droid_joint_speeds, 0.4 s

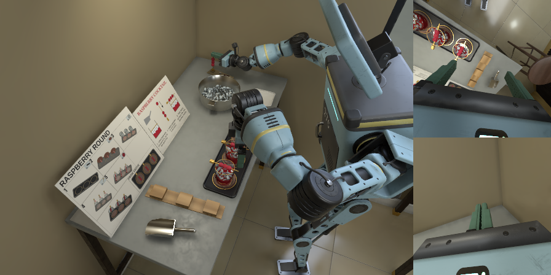R joints 63 71 -81 68 -38 -37 -44, 568 -714 986, 84 -53 -9, -53 -85 0, 2. L joints 124 39 -92 102 109 -97 63, 439 177 1188, 0 0 -100, 1 100 0, 110. Torso joints 499. Base. Camera 514 847 1970, 4 -68 -74, -100 -7 1

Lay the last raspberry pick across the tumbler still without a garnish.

[0.03, 0.05, 0.01, 0.08, 0.08, 0.01, -0.09, 1.00, 0.00, 0.00, 0.00, 0.00, 0.00, 0.00, 0.00, 0.00, 0.000, 0.000, 0.000, 0.000]
